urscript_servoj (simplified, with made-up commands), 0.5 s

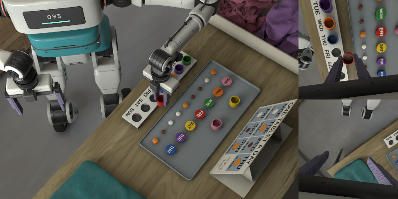R joints 120 17 -96 78 -62 98 -118, 465 -57 282, 0 0 -100, 0 100 0, 128. L joints 86 78 -86 122 89 -90 0, 368 347 77, 1 1 -100, 70 71 2, 36. Torso joints 313. Base. Camera 1179 257 1562, -48 3 -88, 11 99 -3
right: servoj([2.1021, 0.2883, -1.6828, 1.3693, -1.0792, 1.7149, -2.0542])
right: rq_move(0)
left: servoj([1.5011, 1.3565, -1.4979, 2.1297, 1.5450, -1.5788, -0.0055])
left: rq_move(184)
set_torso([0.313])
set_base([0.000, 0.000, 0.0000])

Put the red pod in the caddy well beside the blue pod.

right: servoj([2.1029, 0.2884, -1.6829, 1.3709, -1.0800, 1.7142, -2.0531])
left: servoj([1.4581, 1.3986, -1.5037, 2.2896, 1.5239, -1.5499, 0.1129])
left: rq_move(254)
set_base([0.000, 0.000, 0.0003])
